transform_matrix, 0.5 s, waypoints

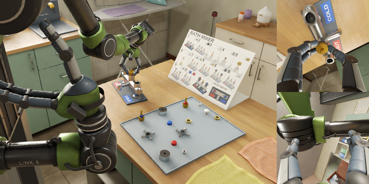R 76 -218 1464, -72 3 69, -69 2 -72, 126, tips 0 -75 146, 12 74 147, -12 74 147. L 328 636 980, 0 -1 -100, -98 18 0, 23, tips 0 20 145, 12 -20 146, -12 -21 146. Base. Camera 219 -660 1666, 10 84 -53, 99 -11 0
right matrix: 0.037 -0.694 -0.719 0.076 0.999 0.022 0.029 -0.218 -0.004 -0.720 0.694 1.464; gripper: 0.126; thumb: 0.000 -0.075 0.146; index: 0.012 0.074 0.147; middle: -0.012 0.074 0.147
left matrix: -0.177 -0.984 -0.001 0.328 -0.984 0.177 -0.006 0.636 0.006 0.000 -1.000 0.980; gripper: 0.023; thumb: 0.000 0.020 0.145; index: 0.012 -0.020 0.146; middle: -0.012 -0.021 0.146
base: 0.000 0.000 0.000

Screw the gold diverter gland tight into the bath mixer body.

right matrix: 0.037 -0.694 -0.719 0.076 0.999 0.023 0.028 -0.219 -0.003 -0.720 0.694 1.464
left matrix: -0.963 -0.269 0.002 0.329 -0.269 0.963 -0.001 0.637 -0.001 -0.002 -1.000 0.979; gripper: 0.008; thumb: 0.000 0.003 0.138; index: 0.012 -0.006 0.141; middle: -0.012 -0.006 0.141
